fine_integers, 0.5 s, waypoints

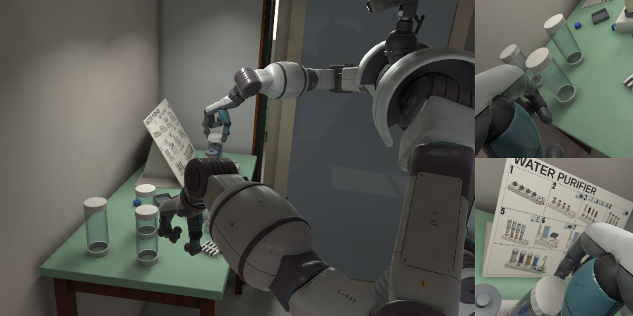R 634 -429 203, 0 2 -100, 93 -38 -1, 32, tips 21 22 153, 21 94 155, 9 55 80. L 561 250 134, 0 0 -100, -85 53 0, 18, tips 24 -31 133, 25 -86 136, 9 -54 93. Base. Camera 315 1028 663, 15 -93 -34, -98 -18 6
63421,-42947,20327,-25924,-17402,-127,3207,2061,2198,15306,2139,9387,15464,893,5504,7952,56122,25028,13410,-15208,27486,5,1809,2394,-3133,13335,2547,-8565,13552,889,-5400,9290,0,0,0

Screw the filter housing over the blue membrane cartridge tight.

63516,-42868,20352,-30782,-5983,-127,1674,2360,5170,14699,2552,6316,14746,895,5507,7942,56210,25073,13449,-15167,27413,32,1780,2393,-3187,13308,2523,-8507,13477,890,-5461,9205,10,9,0
